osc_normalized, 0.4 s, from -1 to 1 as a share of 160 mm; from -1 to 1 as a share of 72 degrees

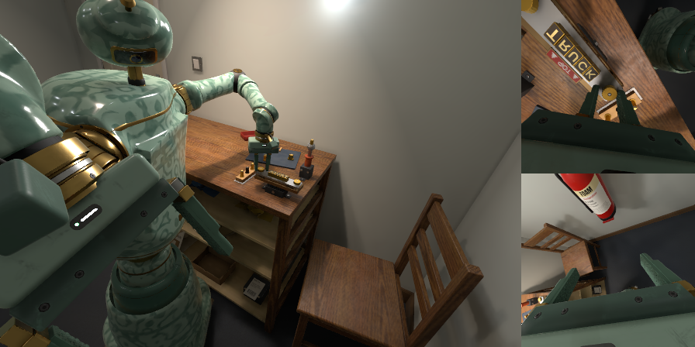R 327 -453 327, 58 -4 -81, -44 -85 -27, 110. L 399 240 87, 0 0 -100, -99 -16 0, 33. Base. Camera 390 -574 532, 1 86 -50, 100 3 6

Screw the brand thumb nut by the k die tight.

[0.000, 0.000, 0.000, 0.000, 0.000, 0.000, -1.00, -0.001, 0.003, -0.004, 0.008, -0.001, 0.691, 0.41, 0.000, 0.000, 0.000]
